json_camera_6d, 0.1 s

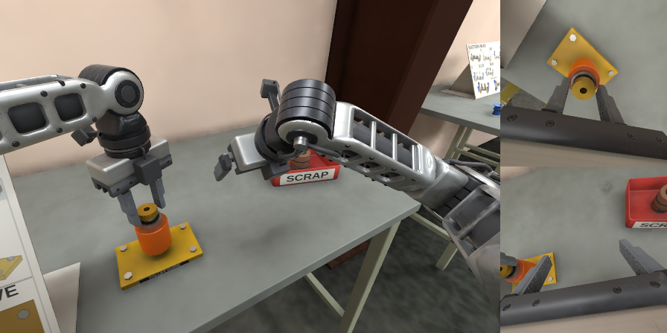R -3 0 471, -32 29 90, 89 -24 39, 110. L -182 76 437, 0 85 53, 53 -45 72, 43. Base. Camera 414, 0 -85 -53
{"right": {"position": [-0.003, 0.000, 0.471], "rotation": [-0.328, -0.928, 0.178, 0.889, -0.240, 0.390], "gripper": 0.110}, "left": {"position": [-0.182, 0.076, 0.437], "rotation": [-0.848, -0.278, 0.452, 0.530, -0.450, 0.719], "gripper": 0.043}, "base": [0.000, 0.000, 0.000]}

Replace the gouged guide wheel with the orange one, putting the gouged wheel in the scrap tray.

{"right": {"position": [-0.003, 0.000, 0.472], "rotation": [-0.329, -0.927, 0.179, 0.889, -0.240, 0.390], "gripper": 0.110}, "left": {"position": [-0.182, 0.076, 0.437], "rotation": [-0.995, -0.049, 0.083, 0.096, -0.528, 0.844], "gripper": 0.043}, "base": [0.000, 0.000, 0.000]}
